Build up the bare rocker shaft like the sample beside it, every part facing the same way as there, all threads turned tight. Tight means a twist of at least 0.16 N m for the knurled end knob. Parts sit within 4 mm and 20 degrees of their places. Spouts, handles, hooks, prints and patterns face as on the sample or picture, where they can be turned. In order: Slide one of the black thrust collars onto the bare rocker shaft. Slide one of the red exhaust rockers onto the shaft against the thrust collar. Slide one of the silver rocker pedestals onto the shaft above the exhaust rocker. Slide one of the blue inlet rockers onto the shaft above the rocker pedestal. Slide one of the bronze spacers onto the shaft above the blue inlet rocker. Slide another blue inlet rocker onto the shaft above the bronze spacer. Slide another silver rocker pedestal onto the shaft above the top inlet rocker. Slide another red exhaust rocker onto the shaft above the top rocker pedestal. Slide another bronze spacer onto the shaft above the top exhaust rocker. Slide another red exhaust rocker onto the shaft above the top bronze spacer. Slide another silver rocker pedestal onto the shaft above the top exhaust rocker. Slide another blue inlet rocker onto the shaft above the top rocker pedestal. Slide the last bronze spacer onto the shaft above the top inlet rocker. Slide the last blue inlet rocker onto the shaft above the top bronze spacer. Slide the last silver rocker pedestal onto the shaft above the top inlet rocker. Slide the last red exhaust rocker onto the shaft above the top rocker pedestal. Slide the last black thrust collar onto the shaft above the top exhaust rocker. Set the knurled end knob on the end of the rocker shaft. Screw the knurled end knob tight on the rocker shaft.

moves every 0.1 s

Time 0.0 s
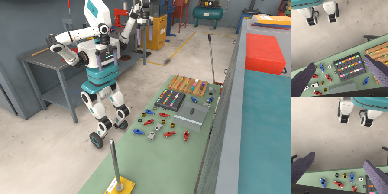C536 R435638530500600500566500575128e365585505 L501609583500600500566500576128e480568650

hold
R500499497498502498500
R500498491496506495500
R499496483493510492500
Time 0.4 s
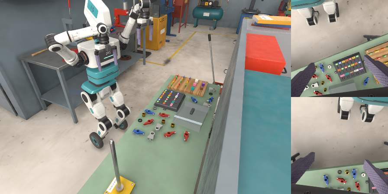C536 R435638528505600495570500571128e363585505 L502609583500600500566500576128e480568650

R498494476489514490500
R497492472486516488500
R496491469484517488500
R496490467482518489500e486500503
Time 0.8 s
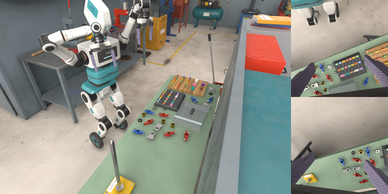C536 R433634515518594471585500552128e354585506 L501609583500600500566500576128e480568650

R495490467481519490500e492498504
R494490468481519491500
R493489468481519493500
R493489470481517495500
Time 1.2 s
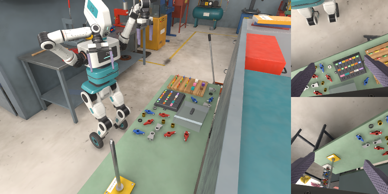C536 R430630501516579441597500526128e352583509 L501609583500600500566500576128e480568650

R494490473482515496500
R494492478486512497500
R495494485490509498500
R497497492495505499500e504494506
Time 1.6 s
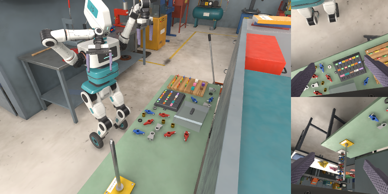C536 R428627493507566425600500509128e354580511 L501609583500600500566500575128e480568650

R500499498498502500500
R500500500
hold
R500500500
hold
B501500500
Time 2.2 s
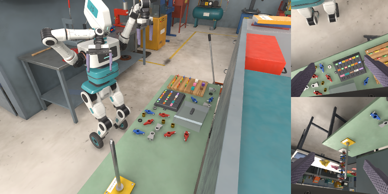C536 R428626492507565425600500508128e355578513 L501609583500600500566500575128e480568650

B507500500
B517500500
B529500501
B540500501
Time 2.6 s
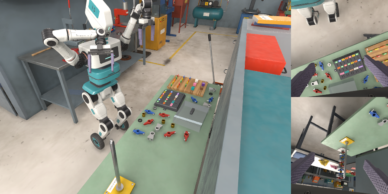C536 R433626488507565425600500509128e360578508 L506609579500600500566500576128e485568646

B549500501
B556500501
B561500501
B564500501
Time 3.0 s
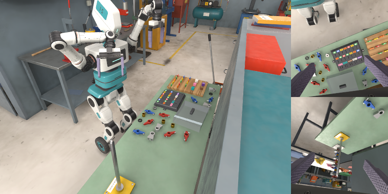C536 R451626473507565425600500509128e378578492 L524609563500600500565500576128e503568630

B565500502
B565500502
B562500501
B557500501
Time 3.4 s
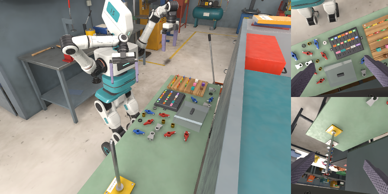C536 R474626454507566425600500509128e400578474 L546609545500600500565500576128e524568612

B550500501
B541500501
B531500501
B520500501
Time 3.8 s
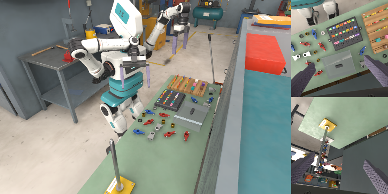C536 R488627442507566425600500510128e415578461 L561610533500600500565500576128e538568600

B509500500
hold
hold
hold
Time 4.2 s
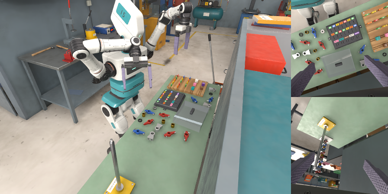C536 R490626441507566425600500510128e416578460 L562609532500600500565500576128e540568599

hold
hold
hold
R500510504504500501460
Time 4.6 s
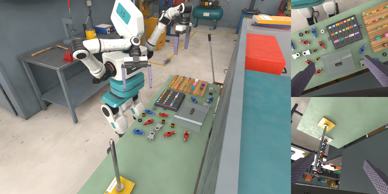C536 R490626441508566425600500510128e416578460 L562609532500600500565500576128e540568599

R500521509509500501460
R500533515514500501460
R500542519519500502500
R500548522522501503460e504514485
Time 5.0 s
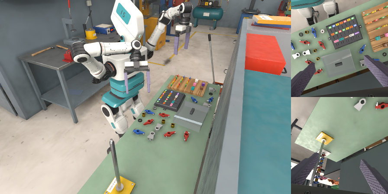C536 R490640447506579439600500510099e418582455 L562609532500600500565500576128e540568599

R500550524523501503462e503516484
R499550525523500502500e502520482
R499550526524500502500e501524480
R500550526524501502500e502526480
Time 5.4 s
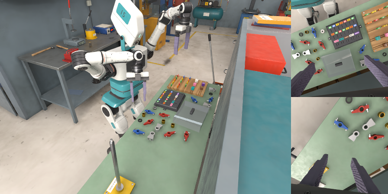C536 R490662457502595470600500509061e419590448 L562609532500600500565500576128e540568599

R500550526524501502500e502528481
R500549526524500502500e501530481
R500547525523500502500e501531482
R500547525523500502500e502532484
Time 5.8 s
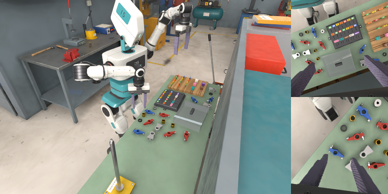C536 R490683469499600505600500508061e421603440 L562609532500600500565500576128e540568599

R500547526523500501500e502533486
R500546525523501501500e503535487
R500544525523501502500e505535488
R500540522521500501500e507534491
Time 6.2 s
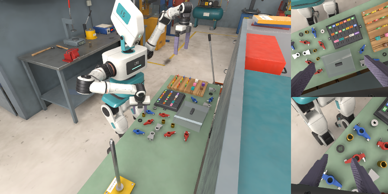C536 R490703480497592539600501507061e423618434 L562609532500600500565500576128e540568599

R500534519518500501500e508528494
R500525514513501501500
R500516509508501500500
R500507504504500500500
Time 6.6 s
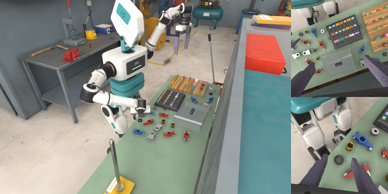C536 R490715486496582558600500507061e426628432 L562609532500600500565500576128e540568599

hold
R501500500
hold
R500501501
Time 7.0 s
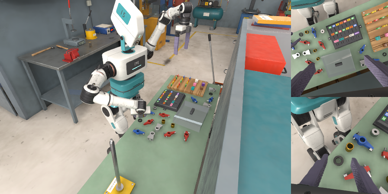C536 R490716487496581559600500507061e427629432 L562609532500600500565500576128e540568599

R499508506
R499516511
R499522512
R500524510
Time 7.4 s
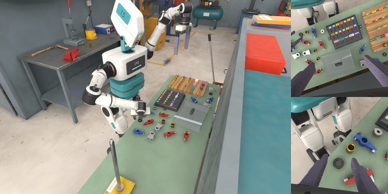C536 R490722491495581559600500507061e429631432 L562609532500600500565500576128e540568599

R500522506
R500517502500500499460e500514499
R500510500500500499460e496512499
R500504500500501500460
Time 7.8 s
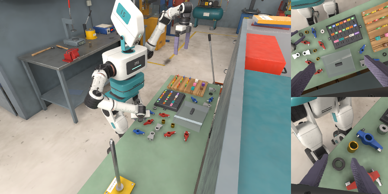C536 R490729492496581559600500507061e431637432 L562609532500600500565500576128e540568599

hold
hold
hold
hold
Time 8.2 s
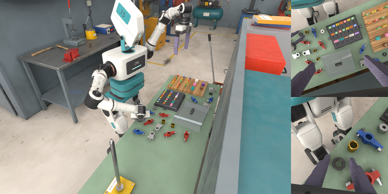C536 R490729492496581559600500506039e431637432 L562609532500600500565500576128e540568599

R500500500500499500461
hold
R500500500500500500500
hold
hold
